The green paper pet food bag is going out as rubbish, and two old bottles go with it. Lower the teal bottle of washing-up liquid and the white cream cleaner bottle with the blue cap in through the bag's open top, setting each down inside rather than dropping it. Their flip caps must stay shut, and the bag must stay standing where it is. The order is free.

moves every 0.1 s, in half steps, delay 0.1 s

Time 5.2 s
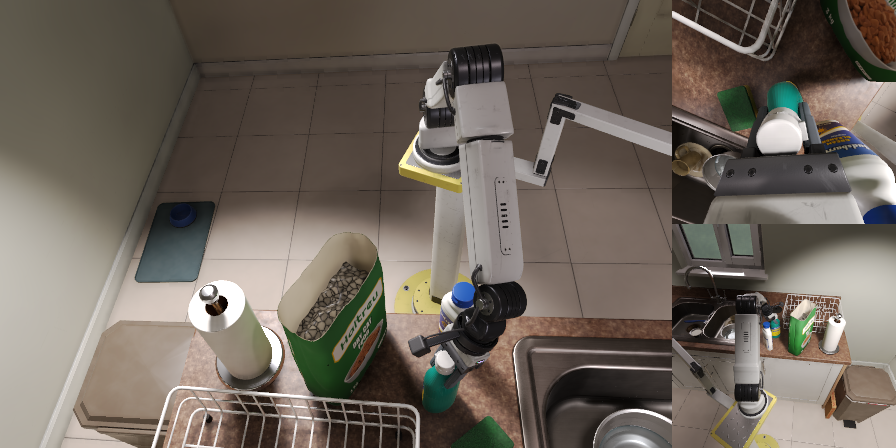C553 R520715328461590480455500589033

hold
hold
R498504500500500500493
R498504500500500500493
hold
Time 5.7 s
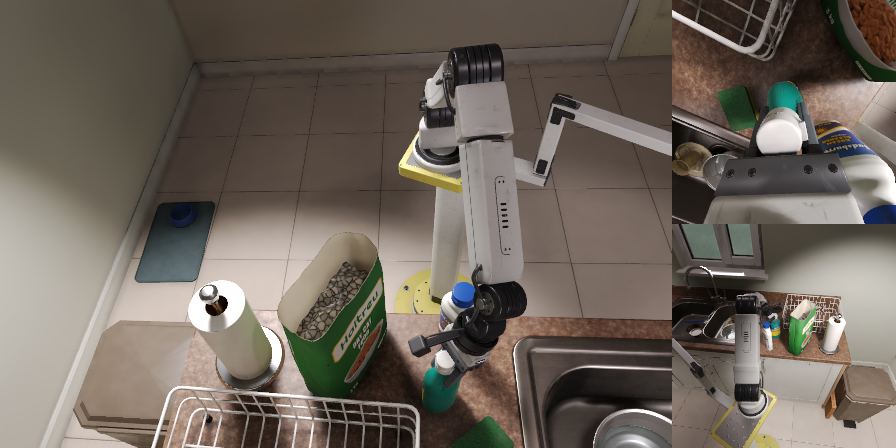C553 R520715328461590480455500589029

R500502502
R500502502500502500493
hold
R500504500500500500500
hold
R500500500
R500484500
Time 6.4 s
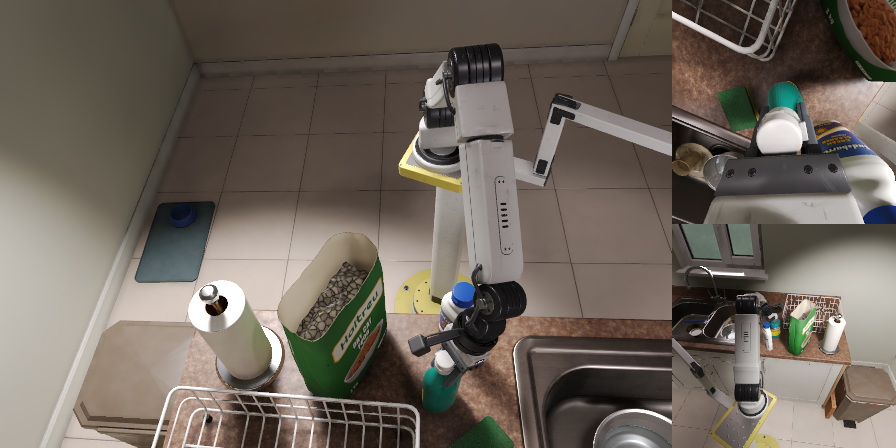C553 R520715329461590480455500590027

R498464500
R496432499500498500500
R492404499500496502500
R488384502500492502500
R481382505500490502500
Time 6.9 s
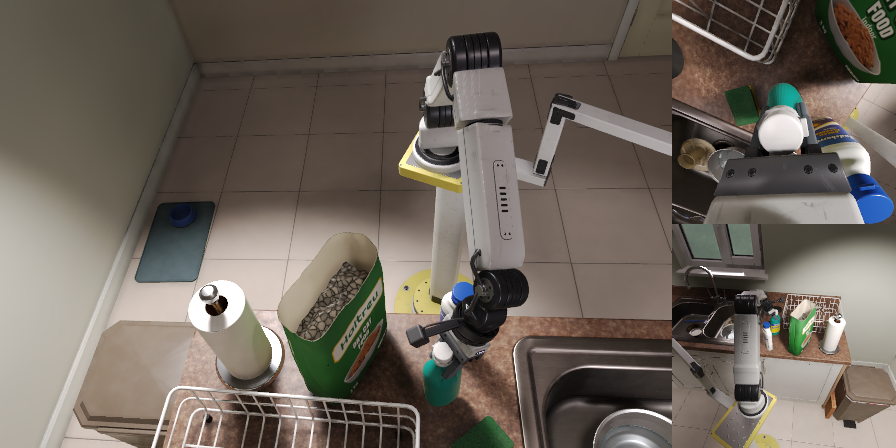C553 R518701329461590480454499589027

R475384506500488502500
R473388506500486502500
R471388506500486502500
R471390508499486504500
R469392507499484504492
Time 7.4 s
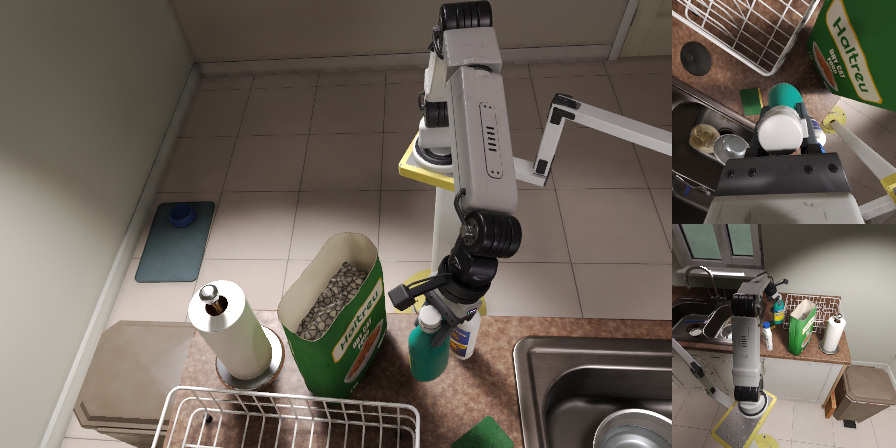C553 R511672330462589476443498582027

R469392507500484502500
R464394509500484502500
R462394512500484502500
R457398514500484502500
R453404517500484500493
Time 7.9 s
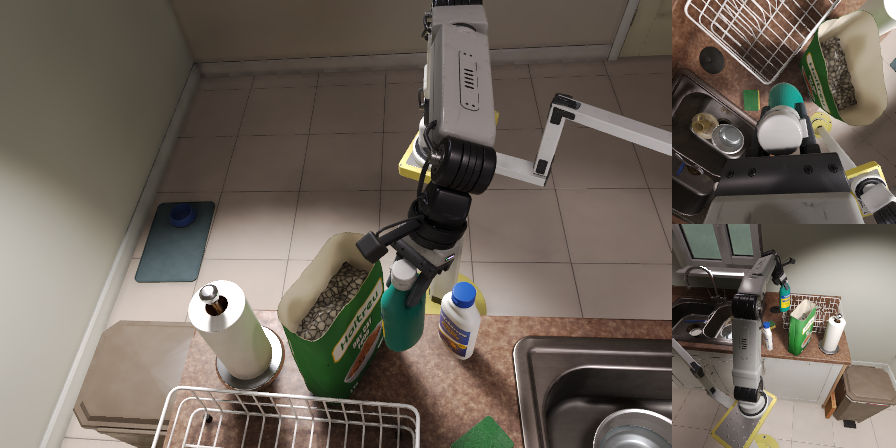C553 R502645333464589470432497573026

R440420523500482502500
R429438530501482504500
R422466537501484504500
R424490537502486502500
R439506529502490502500
